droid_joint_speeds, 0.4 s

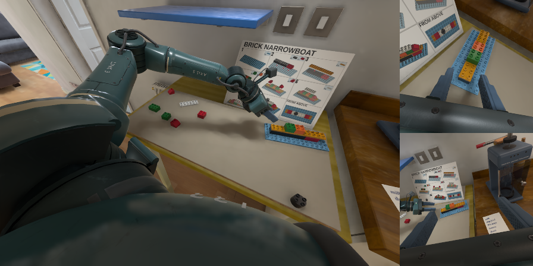R joints 49 75 17 138 -86 86 39, 346 -274 388, 87 33 -38, 34 -94 -5, 110. L joints 103 49 -113 103 -87 25 3, 562 110 106, 50 -60 -63, -77 -63 -1, 46. Torso joints 355. Base. Head 41 47. Camera 89 52 423, 51 45 -73, 66 -75 0

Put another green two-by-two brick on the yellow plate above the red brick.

[0.00, 0.00, 0.00, 0.00, 0.00, 0.00, 0.00, 0.00, 0.11, 0.77, -0.07, 0.72, -1.20, 0.31, 1.27, 0.58, 0.000, 0.000, 0.000, 0.000, 0.00, 0.00]
